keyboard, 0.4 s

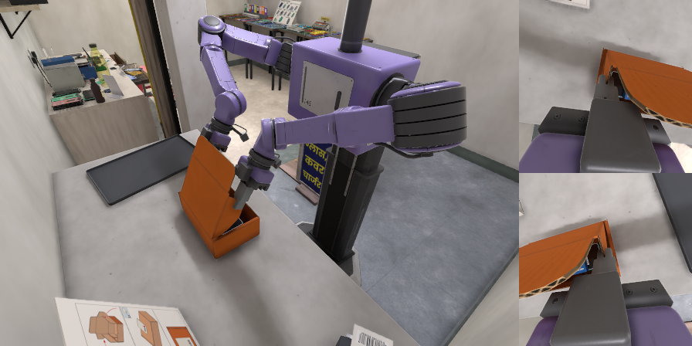R -179 501 665, -45 84 -30, -51 3 86, 2. L -58 501 490, -44 84 -32, -61 -2 79, 2. Base. Camera 1465, 0 63 78, 100 0 0

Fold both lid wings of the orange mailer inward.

R> d3 f19 s6 k6 j9 x1 L> d3 f20 s6 k6 j9 x1
